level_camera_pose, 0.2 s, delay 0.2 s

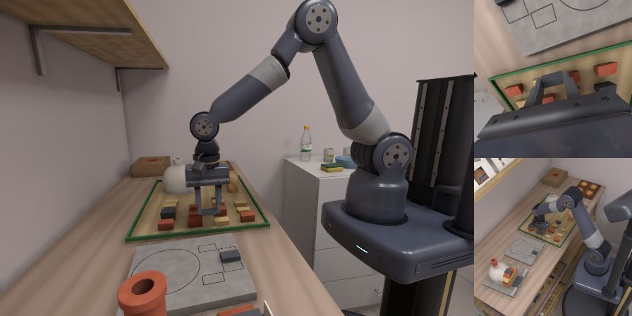R -80 268 570, 0 100 0, -98 0 -21, 39. Base. Camera 335, 0 22 98, 100 1 0
R480567393500600500402500479039 B500500500

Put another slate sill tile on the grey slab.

R489566369500600500403500478034
